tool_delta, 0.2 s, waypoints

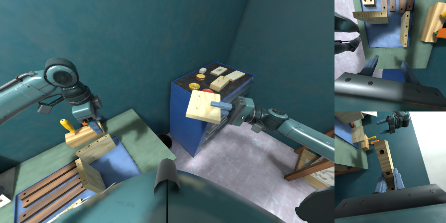R 183 303 329, -95 -1 31, 1 -100 -1, 18. L -269 341 273, 0 100 0, -45 0 89, 64. Base. Head 0 45. Camera 643, 0 71 71, 100 0 0

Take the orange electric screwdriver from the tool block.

R500500500500500500483 L515527502500500497500 B500500500
